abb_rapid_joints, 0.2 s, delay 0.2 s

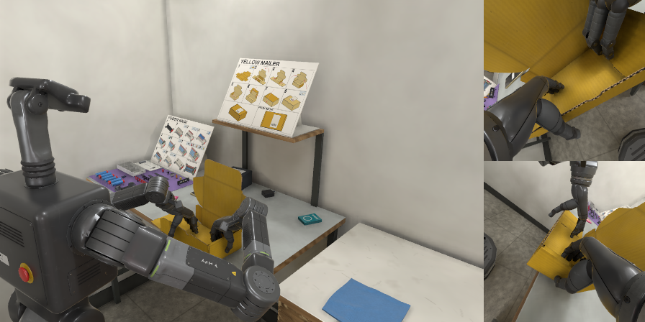R joints 45 47 -42 97 92 -69 -46, 462 -171 38, 4 14 -99, 22 96 14, 44, tips 16 20 124, 20 79 127, 4 78 124, -12 86 121, -27 86 109. L joints 52 16 -60 104 29 -94 52, 461 2 23, -10 3 -99, -97 22 11, 96, tips 16 8 123, 21 -104 125, 2 -106 125, -13 -107 122, -28 -104 103. Torso joints 294. Base. Camera -377 -771 720, 80 49 -34, 53 -85 0
T_ROB_R: MoveAbsJ [44.8,46.7,-41.6,97.2,91.8,-69.1,-46.1], vmax, fine, tool0;
T_ROB_R: g_MoveTo 44.0;
T_ROB_R: Set_thumb [15.5,19.7,123.5];
T_ROB_R: Set_index [20.4,79.2,126.6];
T_ROB_R: Set_middle [4.3,78.2,124.0];
T_ROB_R: Set_ring [-12.4,86.2,121.5];
T_ROB_R: Set_little [-27.2,86.0,109.3];
T_ROB_L: MoveAbsJ [52.5,16.2,-60.0,104.0,28.6,-93.8,51.6], vmax, fine, tool0;
T_ROB_L: g_MoveTo 96.0;
T_ROB_L: Set_thumb [16.2,8.3,123.1];
T_ROB_L: Set_index [20.7,-104.4,124.6];
T_ROB_L: Set_middle [1.8,-105.6,125.4];
T_ROB_L: Set_ring [-12.9,-107.4,121.6];
T_ROB_L: Set_little [-27.6,-103.7,102.6];
Set_torso [294.1];
Set_base [0.0,0.0,0.0];

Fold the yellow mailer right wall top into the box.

T_ROB_R: MoveAbsJ [46.5,46.1,-43.6,96.3,89.5,-71.7,-45.7], vmax, fine, tool0;
T_ROB_R: g_MoveTo 0.0;
T_ROB_R: Set_thumb [18.7,54.9,112.5];
T_ROB_R: Set_index [20.4,55.8,120.6];
T_ROB_R: Set_middle [4.3,68.6,122.4];
T_ROB_R: Set_ring [-12.4,72.2,121.5];
T_ROB_R: Set_little [-27.2,75.0,109.3];
T_ROB_L: MoveAbsJ [52.1,15.6,-60.1,101.6,31.0,-94.0,50.5], vmax, fine, tool0;
T_ROB_L: g_MoveTo 83.4;
T_ROB_L: Set_thumb [15.4,7.3,123.4];
T_ROB_L: Set_index [20.7,-106.1,123.9];
T_ROB_L: Set_middle [6.8,-96.6,128.4];
T_ROB_L: Set_ring [-12.8,-106.6,121.6];
T_ROB_L: Set_little [-27.7,-104.8,102.3];
Set_base [0.0,-0.1,-0.1];
